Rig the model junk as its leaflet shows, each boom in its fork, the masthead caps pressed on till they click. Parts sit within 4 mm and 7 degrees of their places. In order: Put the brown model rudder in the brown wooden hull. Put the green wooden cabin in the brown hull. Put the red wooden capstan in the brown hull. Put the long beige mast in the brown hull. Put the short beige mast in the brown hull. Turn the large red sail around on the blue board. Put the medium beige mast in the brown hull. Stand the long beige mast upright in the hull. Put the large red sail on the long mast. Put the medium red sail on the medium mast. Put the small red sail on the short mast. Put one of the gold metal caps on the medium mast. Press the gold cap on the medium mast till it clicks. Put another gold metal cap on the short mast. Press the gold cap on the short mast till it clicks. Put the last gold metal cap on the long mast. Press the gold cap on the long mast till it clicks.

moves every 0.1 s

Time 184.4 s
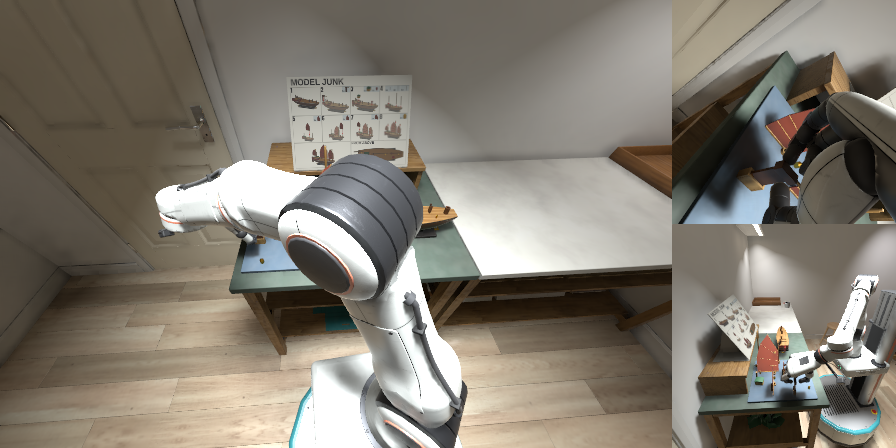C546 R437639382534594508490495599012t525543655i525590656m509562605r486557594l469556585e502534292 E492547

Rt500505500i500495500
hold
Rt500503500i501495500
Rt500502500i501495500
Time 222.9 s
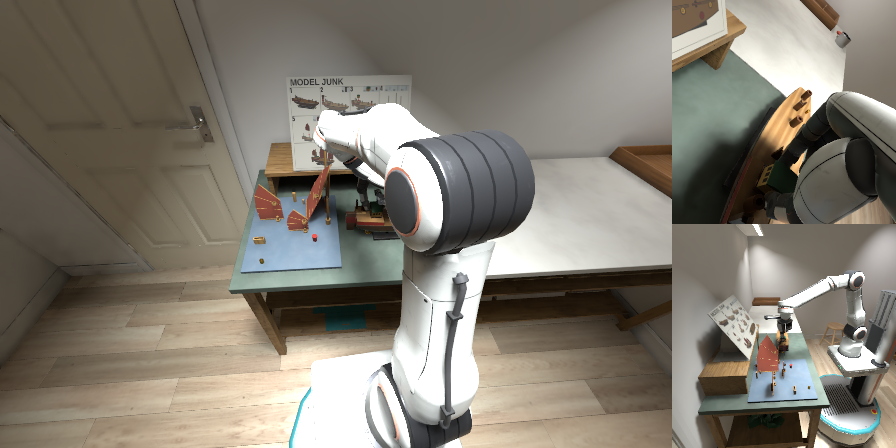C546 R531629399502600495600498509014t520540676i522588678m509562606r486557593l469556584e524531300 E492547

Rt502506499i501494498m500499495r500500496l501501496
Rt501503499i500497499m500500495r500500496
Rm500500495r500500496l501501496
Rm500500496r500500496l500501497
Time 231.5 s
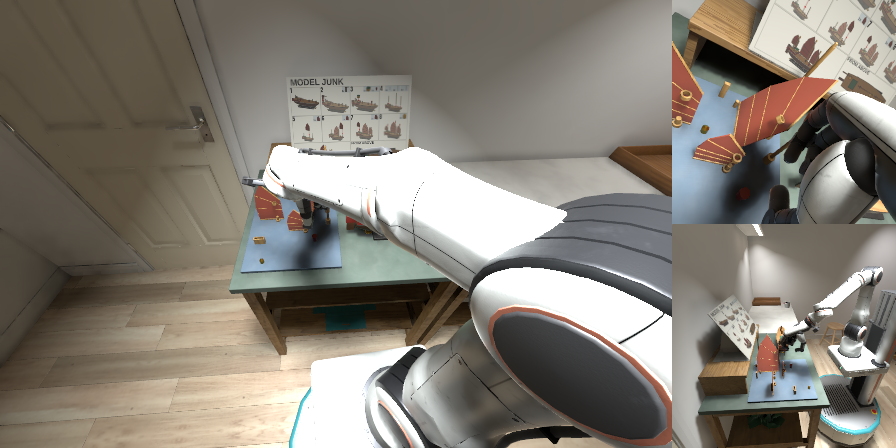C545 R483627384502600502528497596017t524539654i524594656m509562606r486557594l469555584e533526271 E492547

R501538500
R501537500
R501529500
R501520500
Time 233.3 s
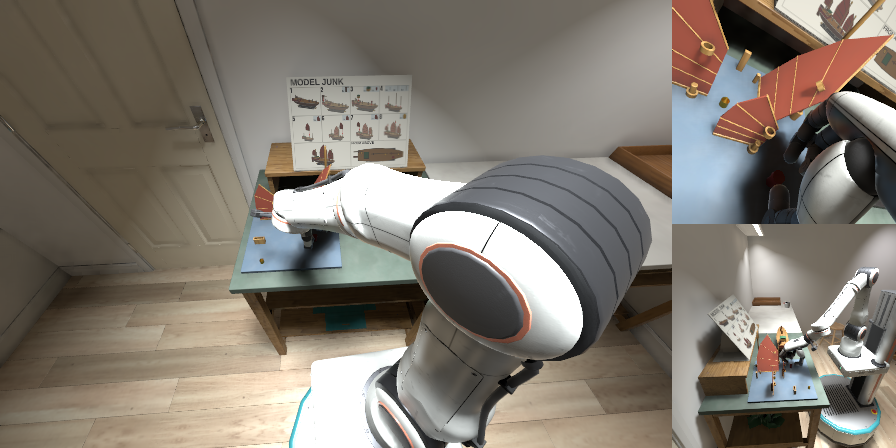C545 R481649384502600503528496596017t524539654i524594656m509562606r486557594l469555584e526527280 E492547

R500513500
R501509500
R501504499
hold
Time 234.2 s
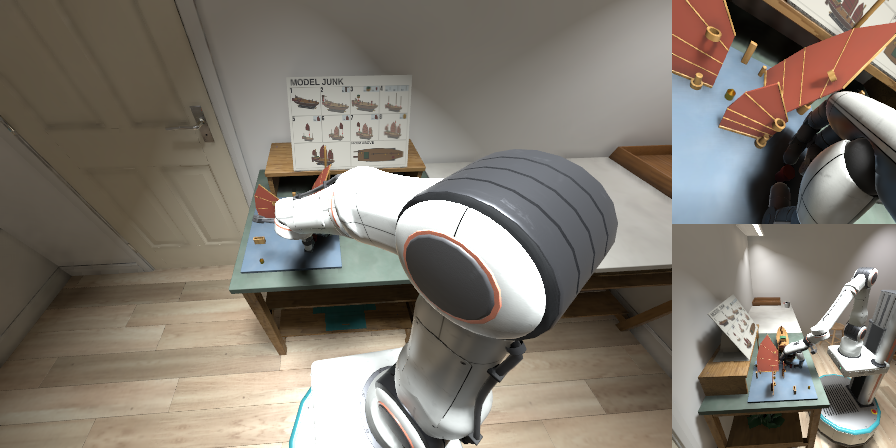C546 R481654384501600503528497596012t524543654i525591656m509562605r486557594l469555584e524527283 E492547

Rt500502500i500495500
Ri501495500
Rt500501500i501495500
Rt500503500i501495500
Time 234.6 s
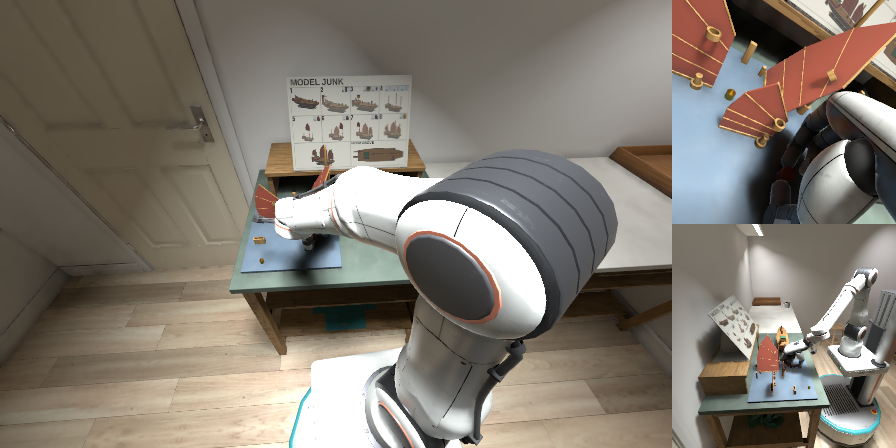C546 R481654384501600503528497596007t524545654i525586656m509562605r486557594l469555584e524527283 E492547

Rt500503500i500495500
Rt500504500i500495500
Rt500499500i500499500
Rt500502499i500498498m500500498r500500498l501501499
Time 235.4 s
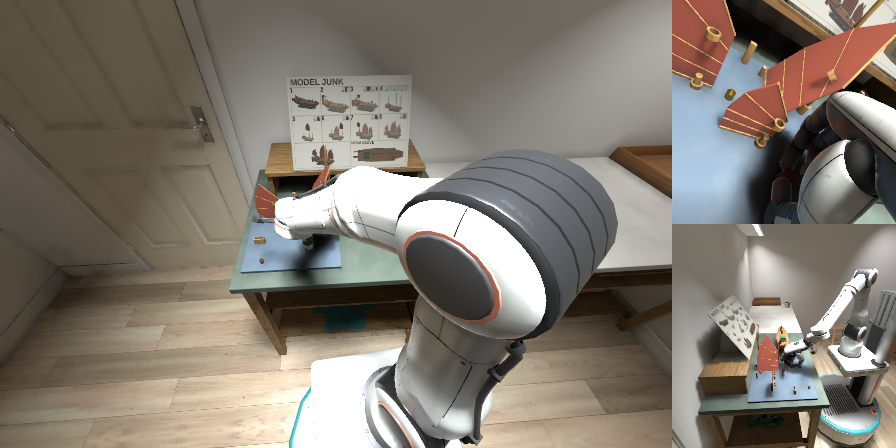C546 R481654384501600503528497596002t525548654i526581656m509561600r486557590l470556580e524527283 E492547

Rr500501496
Rm500500496r500501496l500501497
R501495500m500500496r500501496l500501497
R501488500
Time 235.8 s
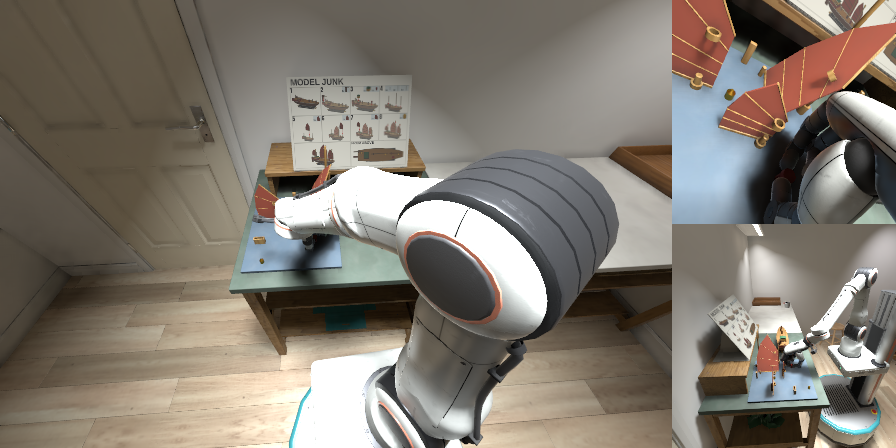C546 R481653384501600503528497596002t525548654i526581657m509561594r486558584l470558576e525527282 E492547

R501483499m500501496r500501496l500501497
R501482499
R501487500
R500494500m500502498r499502498l500501499
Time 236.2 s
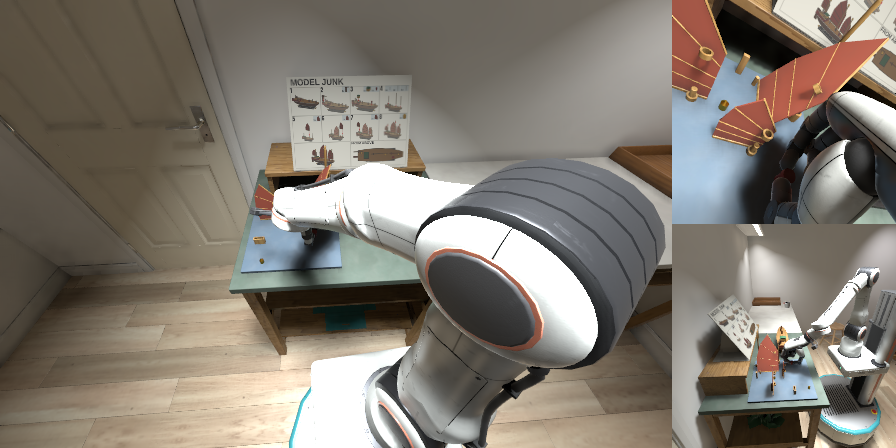C545 R481646384501600503528496596002t525548654i526581657m509562591r486559581l469559573e527527279 E492547

hold
hold
hold
hold
Rr500501499l501499501
hold
hold
Rl501499501
R501499500
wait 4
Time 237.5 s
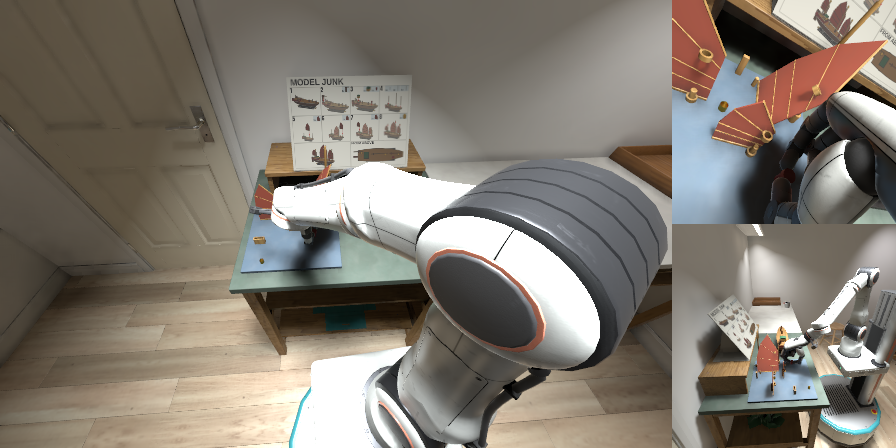C546 R481646384501600503528497596003t525548654i526581657m509564589r486561579l469558573e527527279 E492547

R501491499
R501481499
R504469500
R510462501
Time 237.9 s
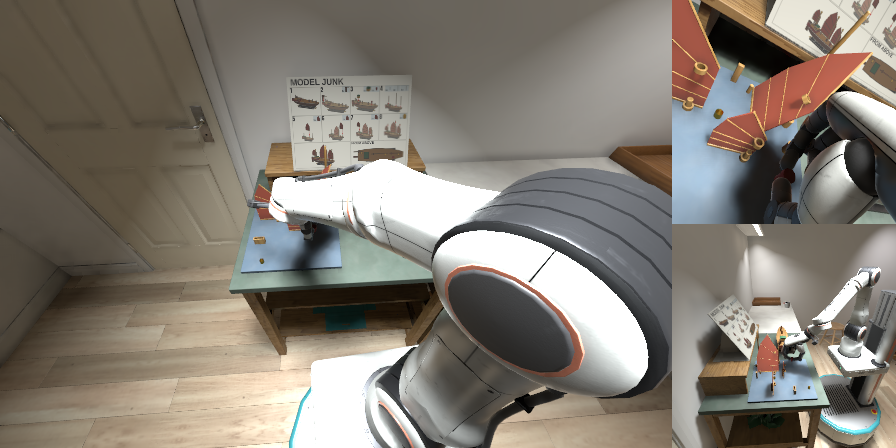C546 R481639384501600504528496596003t525548654i526581657m509564589r486561579l469558573e530526275 E492547

R522463502
R534469504499500499500
R544479506
R549488507
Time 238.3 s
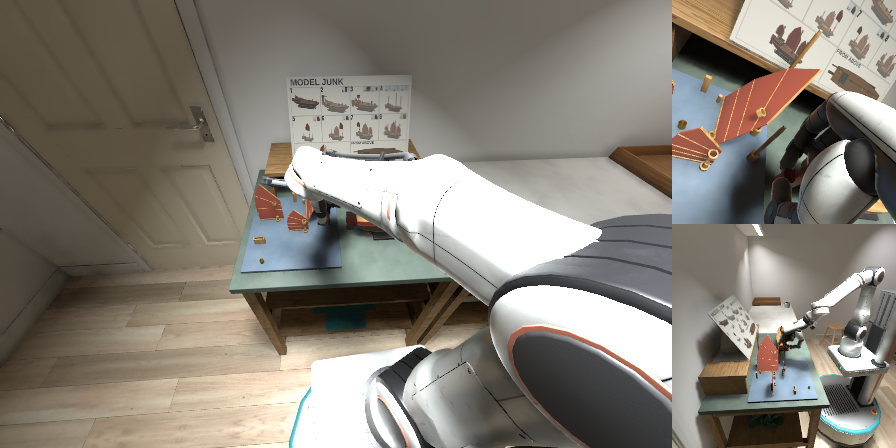C545 R495625386501600503528497596003t525548654i526581657m509564589r486561579l469558573e536527265 E492547

R550494506500500499500
R550495506500501498500
R550495507500501498500
R551496507
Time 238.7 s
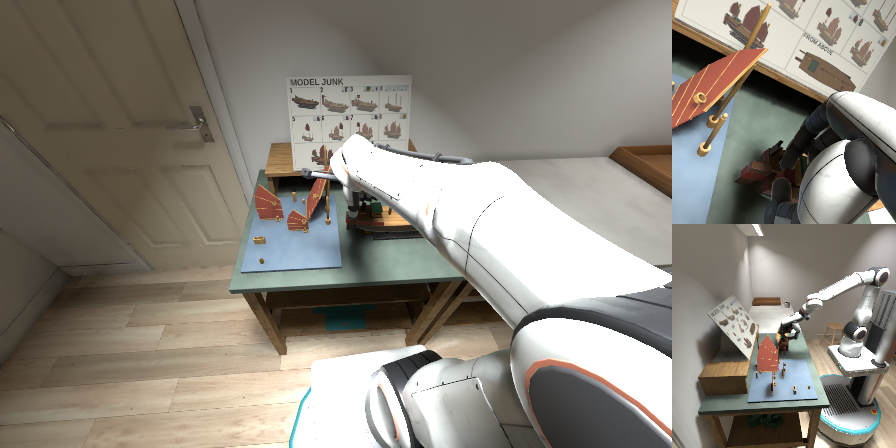C545 R516623389502600502528498596003t525548654i526581657m509564589r486561579l469558573e535527259 E492547

R551496507500500498500
R550495506
R550495507500501498500
R551495507500501498500
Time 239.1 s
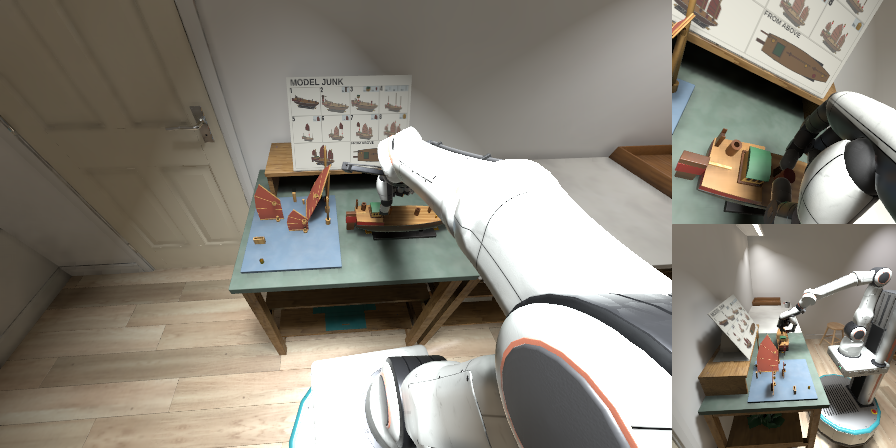C545 R538621392503600501528498596003t525548654i526581657m509564589r486561579l469558573e532527259 E492547

R550495507500500498500
R550495506500500497500
R550496506
R550497507
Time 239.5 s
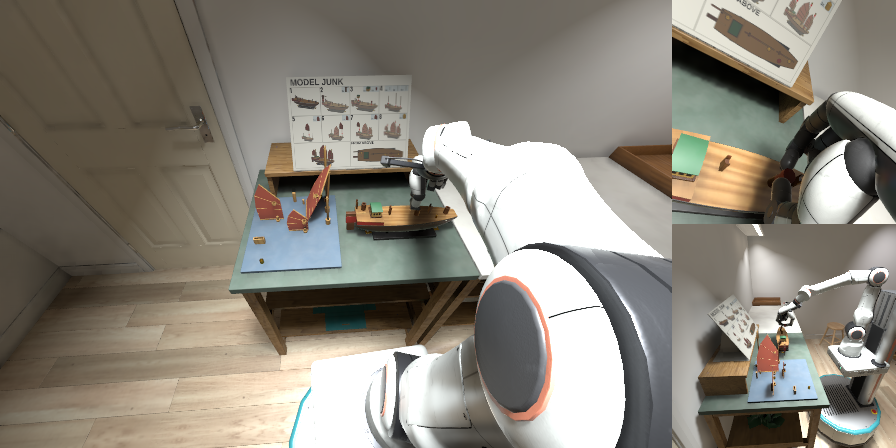C545 R560619395504600501528498596003t525548654i526581657m509564589r486561579l469558573e531527265 E492547

R549501507500501498500
R546507506
R533520504
R518530503
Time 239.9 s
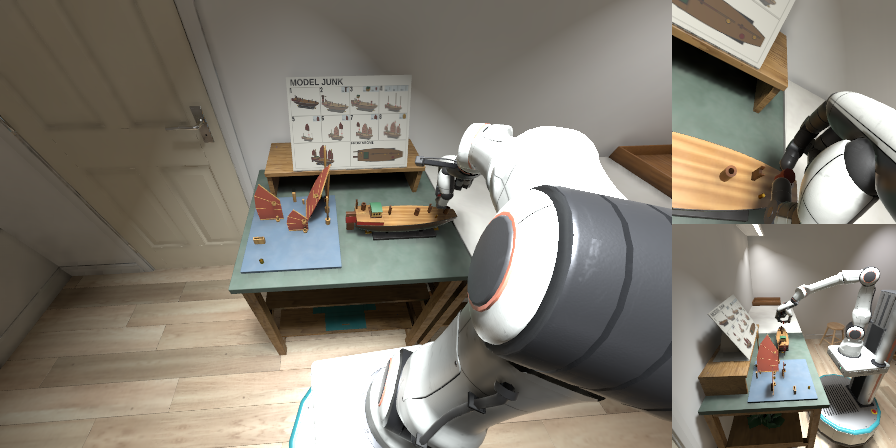C546 R579623398505600500528498596003t525548654i526581657m509564589r486561579l469558573e533526274 E492547

R507529501500500498500
R502520500
R499510499
hold
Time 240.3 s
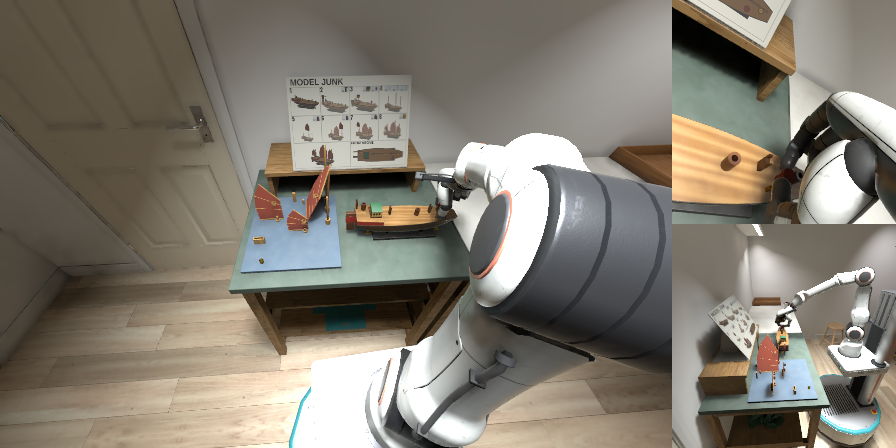C546 R581632398506600500528498596003t525548654i526581657m509564589r486561579l469558573e535527278 E492547

hold
hold
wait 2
R499500499
hold
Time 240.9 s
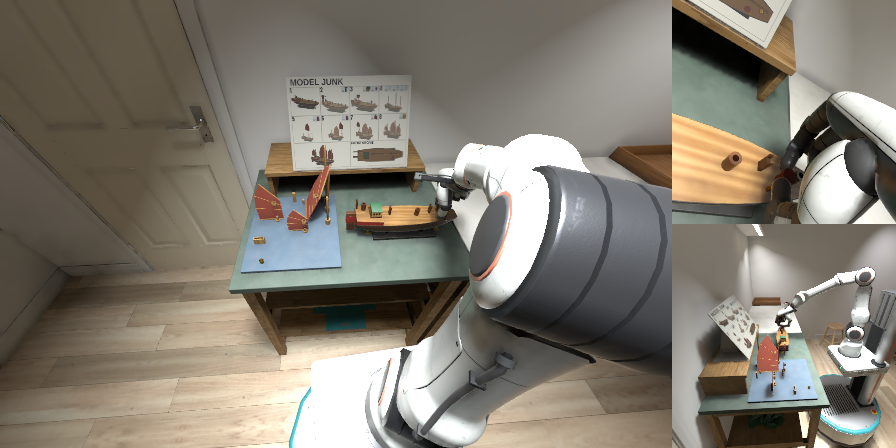C546 R581632398506600500528498596003t525548654i526581657m509564589r486561579l469558573e535527278 E492547

R499500499
hold
hold
hold
R500502498501500501500
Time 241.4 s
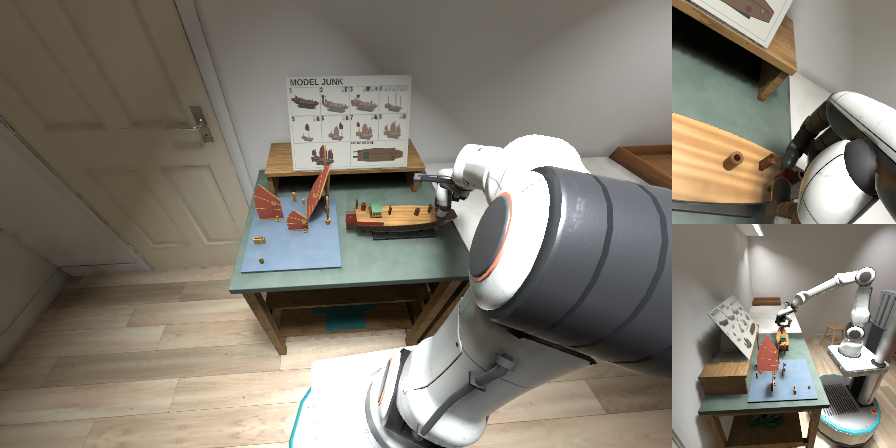C546 R581633398506600500528498596003t525548654i526581657m509564589r486561579l469558573e535527277 E492547

R500505496
R500506496501500501500
R500505498
R500505499
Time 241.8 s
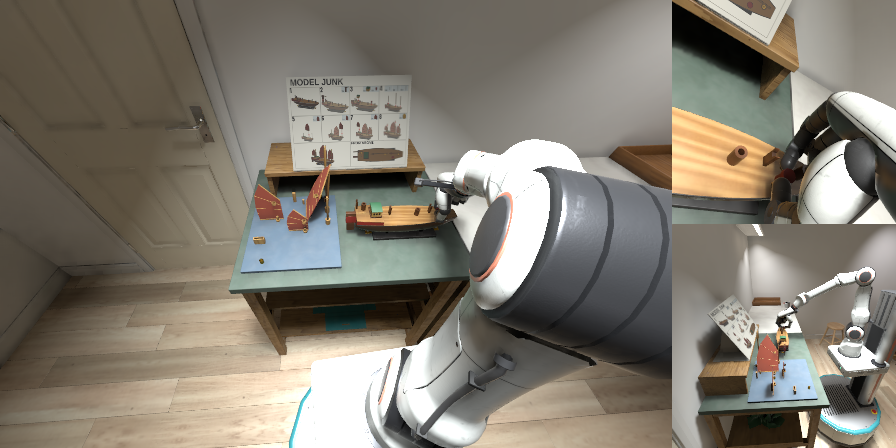C546 R581635397505600502528497596003t525548654i526581657m509564589r486561579l469558573e535527277 E492547

R500505499
hold
hold
hold
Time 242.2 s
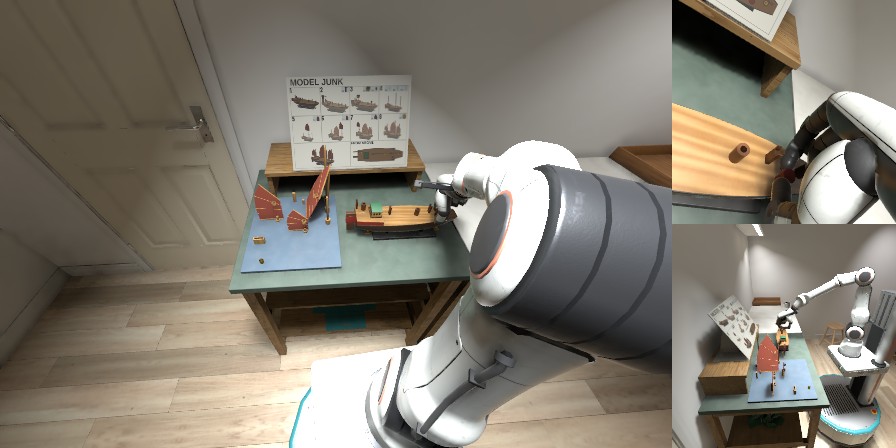C546 R581636397505600501528497596003t525548654i526581657m509564589r486561579l469558573e535527278 E492547

R500501500
R500504500
R500505500
R500504500
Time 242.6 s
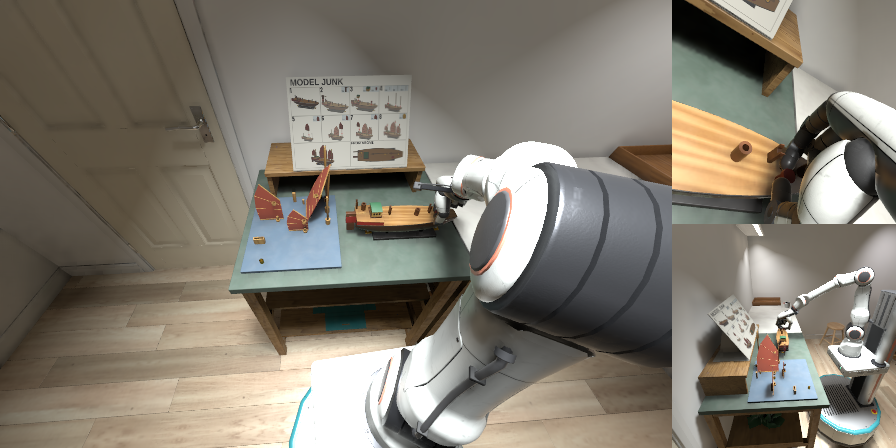C546 R581638397505600501528497596003t525548654i526581657m509564589r486561579l469558573e535527279 E492547

R500502499
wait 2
Rt500503499i500497499l500500501
Rt500499500i500499500l500500501
Ri500501500l501500500
Rt500498500i500502500l501500500
Rt500498500i500503500
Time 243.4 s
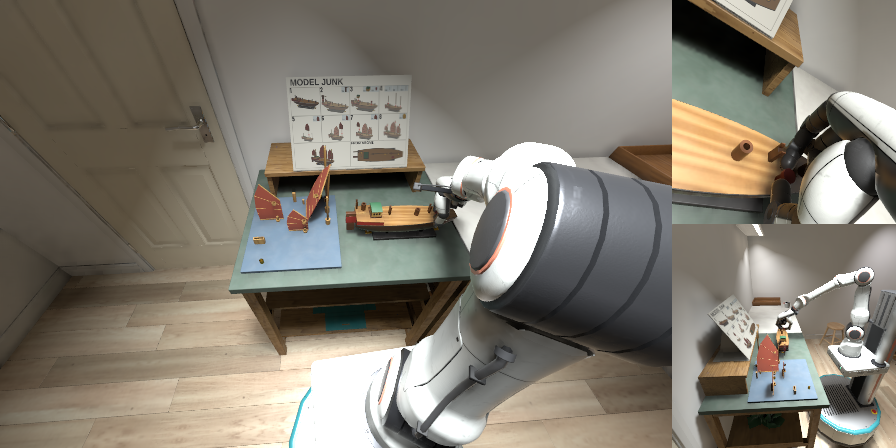C546 R581638397505600501528497596006t524546654i526582657m509564589r486561579l469558573e535527279 E492547

Rt500497500
Rt500495500i499508499m500498506r500498505l500499502
Rt500497500m500497510l500499505
Ri499505500m500497511r500496506l501499504
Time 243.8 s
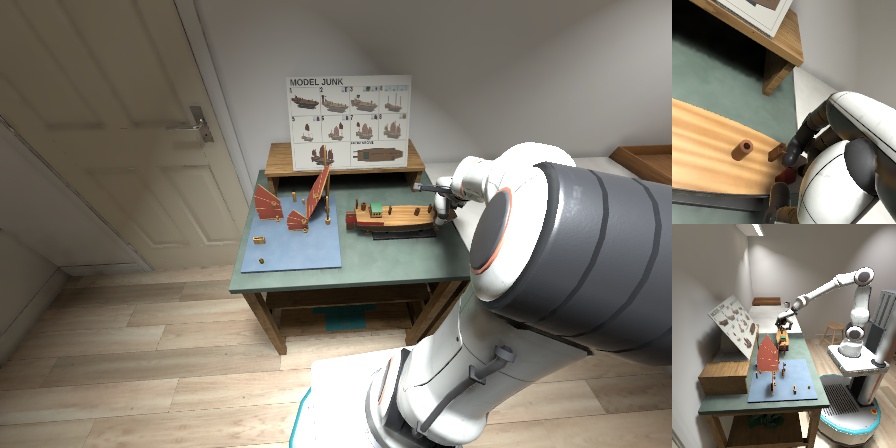C546 R581638397505600501528497596012t524542654i525590656m509562595r486559583l469557576e535527279 E492547

Rm499500509r500499507l502497505
Rm499501506l502498505
Rm500500503r500500506l501498504
Rm500500502r500500503
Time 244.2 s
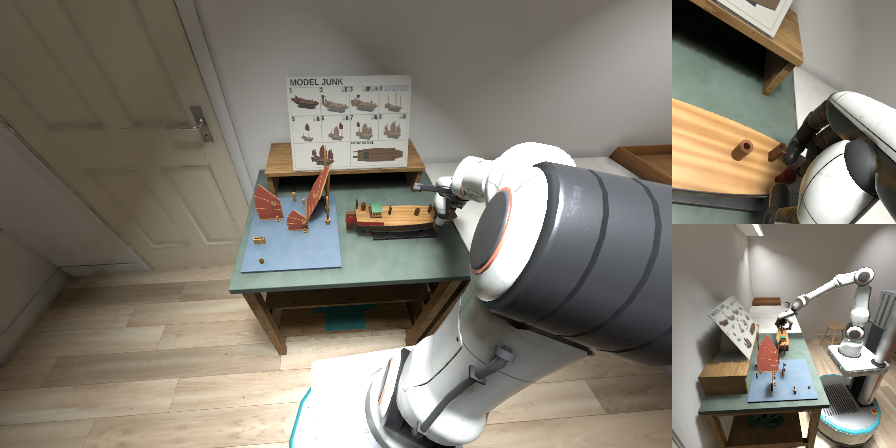C546 R581638397505600501528497596013t524542654i524591657m509561604r486557590l470555582e535527279 E492547

Rr500500503l500500502
Rm500501501
R499495500t500501501m500501501l500501501
R499487500r500500501l500501501
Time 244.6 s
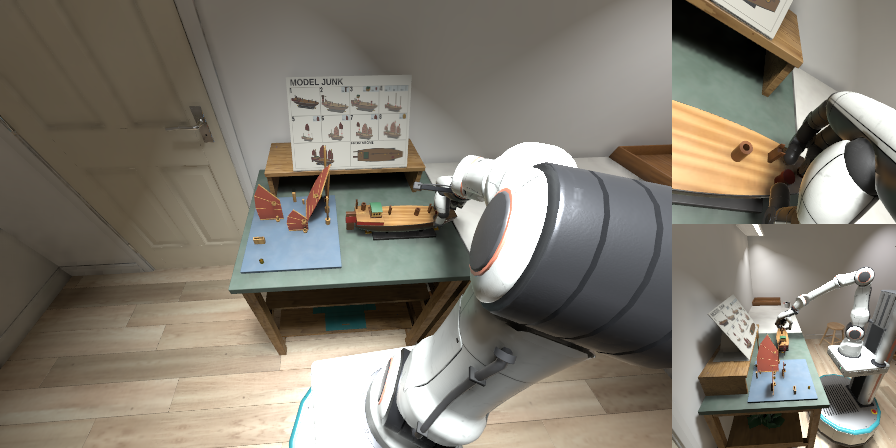C546 R581637397505600501528497596013t524542655i524591657m509562605r486557593l470555584e535527278 E492547

R495477501t500501500
R488468504
R477468508500499500500
R466474513500498501500
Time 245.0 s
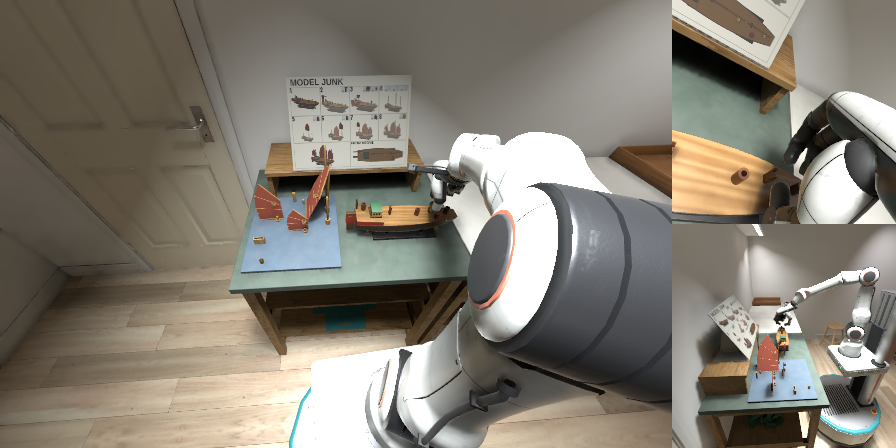C545 R573625400505600502527497596012t524543655i524591657m509562605r486557594l469555585e533526274 E492547

R459480516500497501500
R457481517501497501500
R456481517501497501500
R456482517501497501500
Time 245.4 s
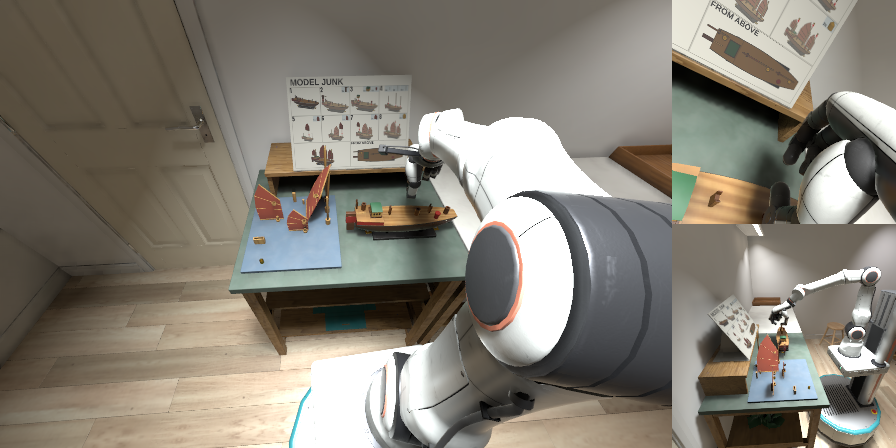C546 R554616407505600503523496597012t524543655i524591657m509562605r486557594l469555585e532526273 E492547

R457483517501497501500
R456482516501497502500
R456482516501497502500
R457482516
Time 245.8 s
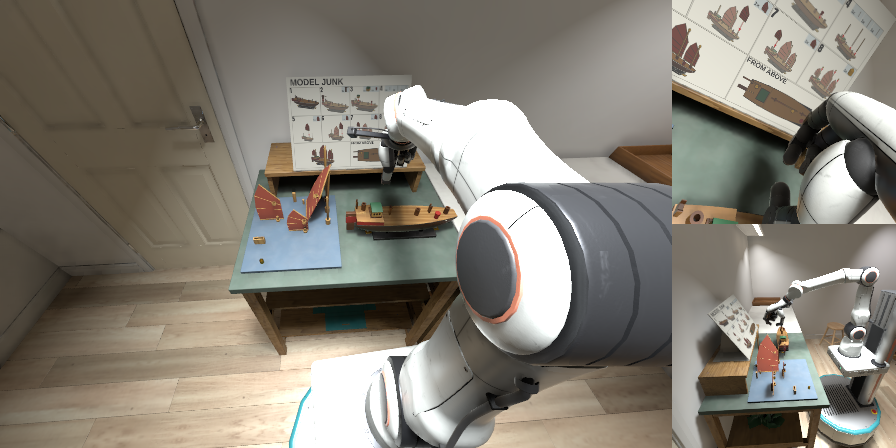C546 R535609415504600504520495598012t524543654i524591657m509562605r486557594l469555585e532526276 E492547

R457482517501497501500
R457482517501497502500
R457482517501497502500
R458482516501497501500
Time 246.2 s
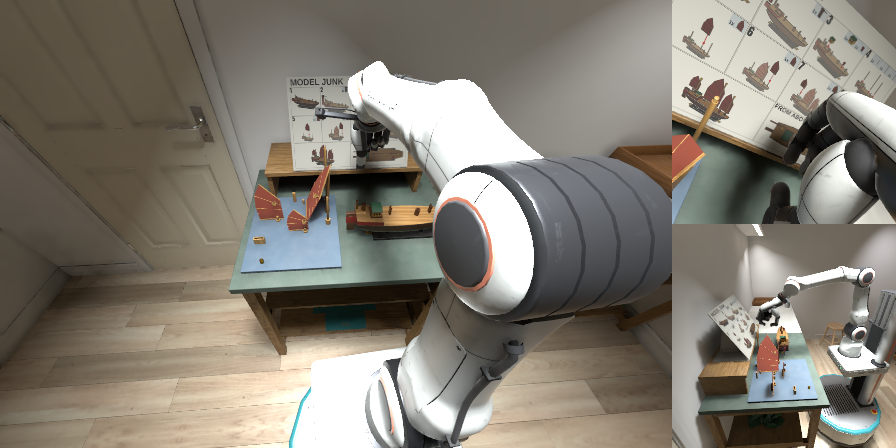C546 R516601423503600505516494599012t524543654i524591657m509562605r486557594l469555585e531527283 E492547

R457482516501497501500
R457482516501497502500
R460483515
R464484514502498501500
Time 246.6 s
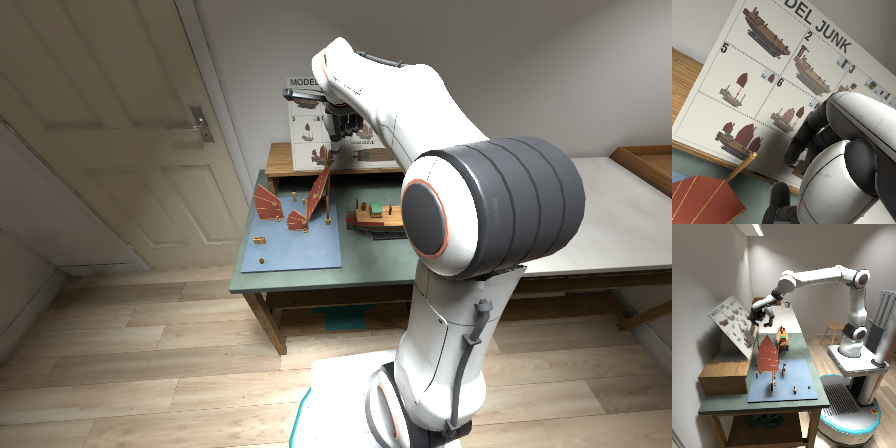C546 R497593430502600506513494599012t524543654i524591657m509562605r486557594l469555585e527529292 E492547

R472490511502498501500
R482499506
R493504502
R498501500501499501500
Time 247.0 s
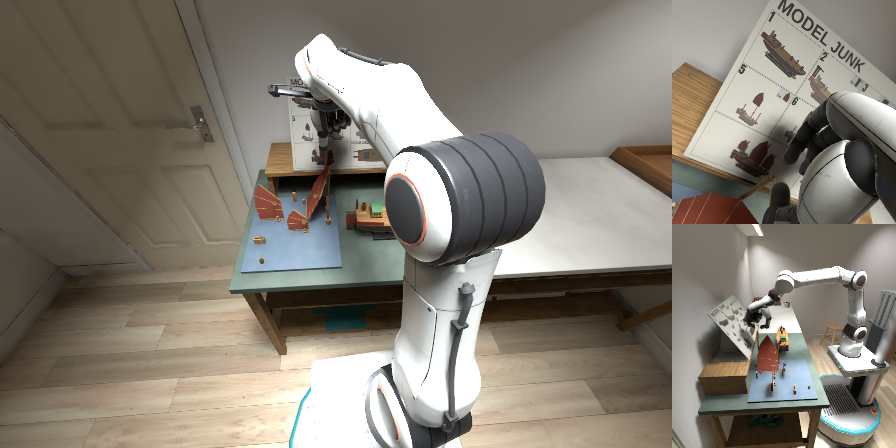C546 R490593433502600507511493599012t524543654i524591657m509562605r486557594l469555585e524530297 E492547

hold
hold
hold
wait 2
R502499498
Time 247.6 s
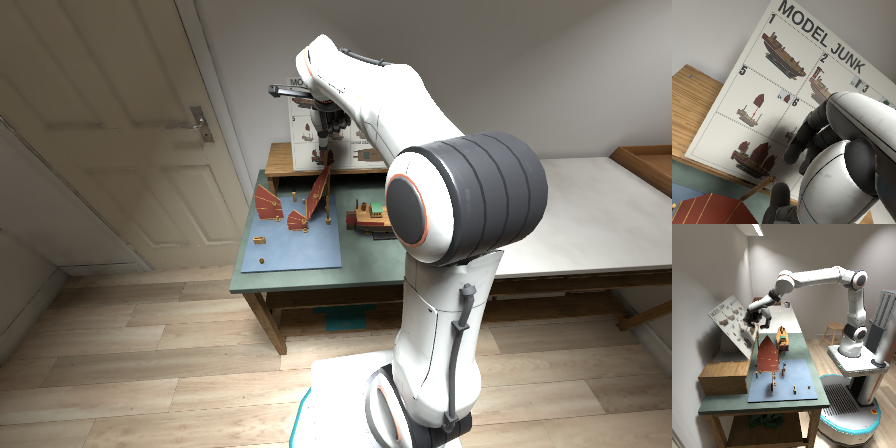C546 R490593433501600508511492599012t524543654i524591657m509562605r486557594l469555585e524530296 E492547

R503499498
hold
hold
hold
R499506500
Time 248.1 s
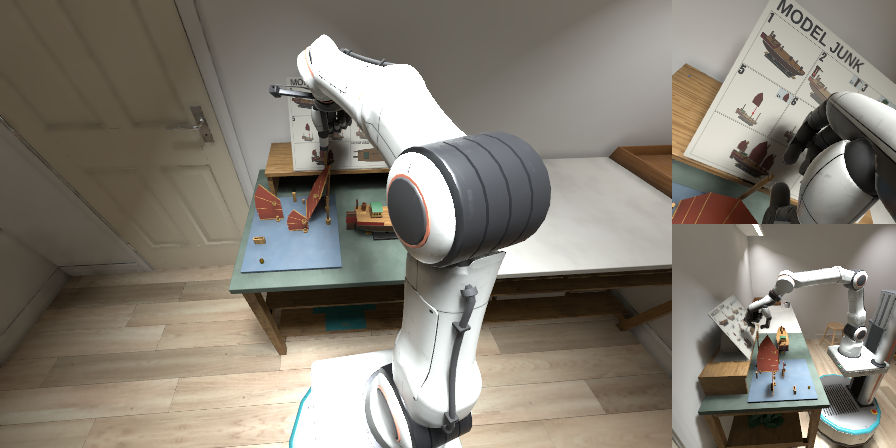C546 R491593433501600508511492599012t524543654i524591657m509562605r486557594l469555585e524530296 E492547

R497514502
R497520502
R499521501500500501500
R500517500
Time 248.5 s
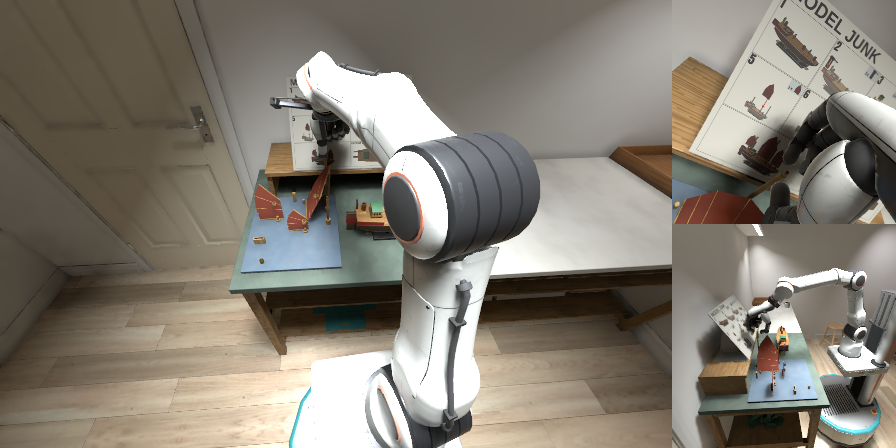C546 R489601434501600507511493599012t524543654i524591657m509562605r486557594l469555585e524531298 E492547

R501511499
R501504499
hold
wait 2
Rt500504500i501495500
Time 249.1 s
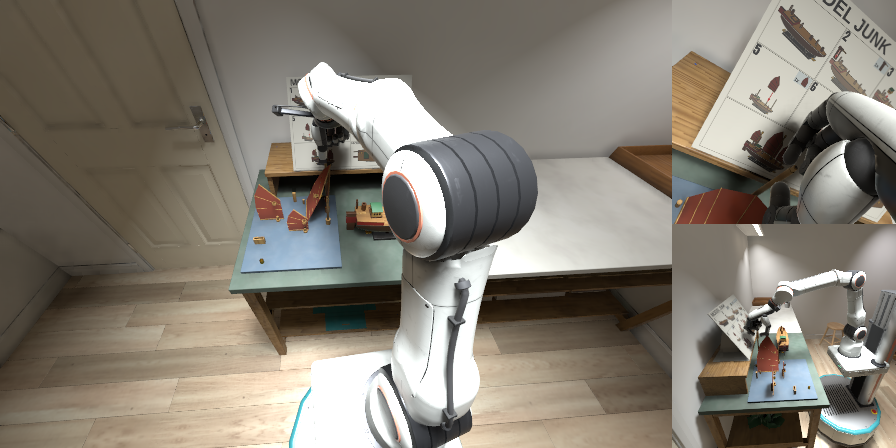C546 R489604434500600507511493599012t524543654i524591657m509562605r486557594l469555585e524531298 E492547

hold
Ri501494500
Rt500502500i500494500
Rt500502500i500494500
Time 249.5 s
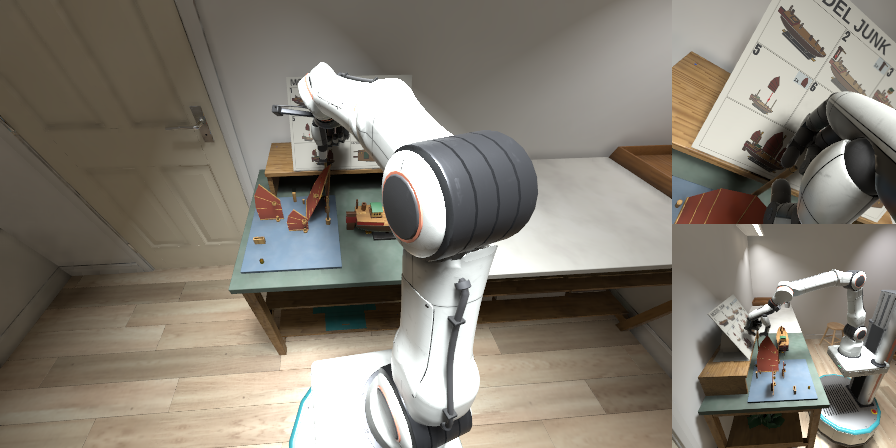C546 R489604434500600507511493599005t524547655i526585657m509562605r486557594l469555585e524531298 E492547

Rt500503500i500494500
Rt500503500i501494499
Rt500504500i501494499
Rt500504500i501494500
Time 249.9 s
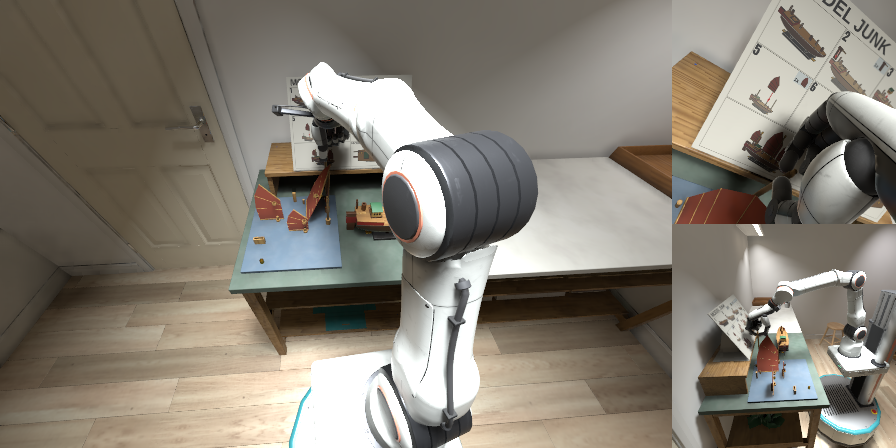C546 R489604434500600507511493599000t524550655i526578657m509562605r486557594l469555585e524531298 E492547

Rt500504500
Rt500504500
Rt500504500
Rt500505500
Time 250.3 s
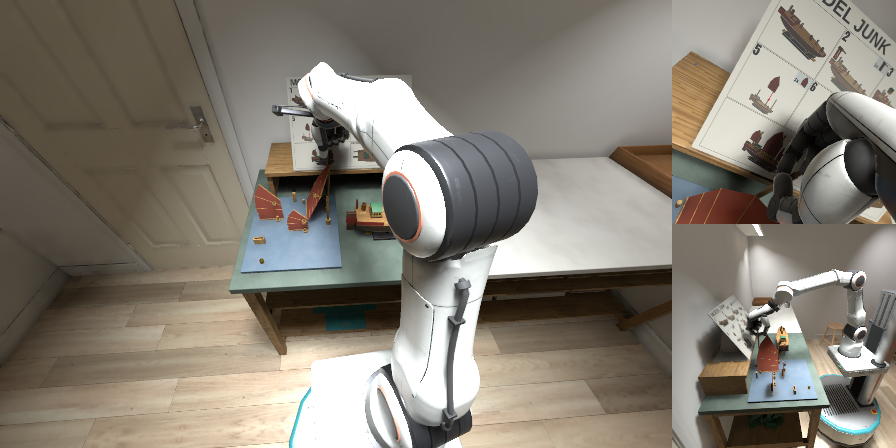C546 R489604434500600507511493599000t524555655i527575657m509562605r486557594l469555585e524531298 E492547

Rt500500499i500499499
Rt500502498i500497498m500500499r500500499l501500499
Rt501504498i501494497m500500496r500500496l501501496
Rt501506497i501493496m500500495
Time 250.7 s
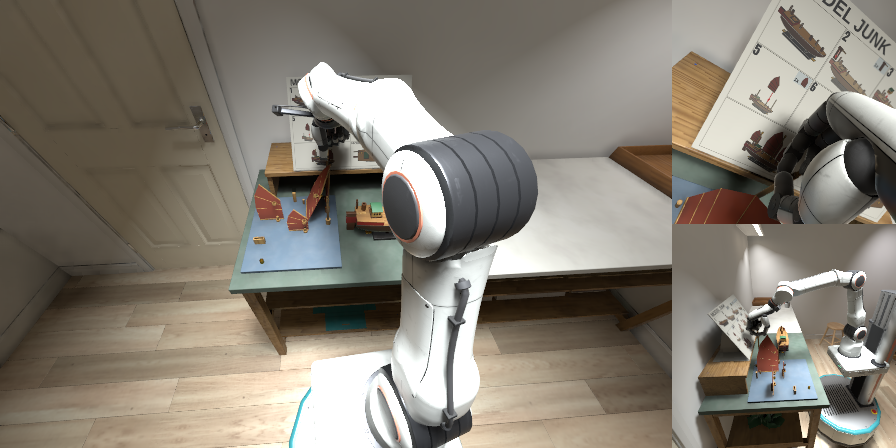C546 R489604434500600507511493599000t524556654i527574657m509562604r486557592l470556583e524531298 E492547

Ri501494497m500500495r500500496l501501496
Rm500500495r500500496l501501496
Rm500500496r500500496
Rm500500496r500501496l500501497
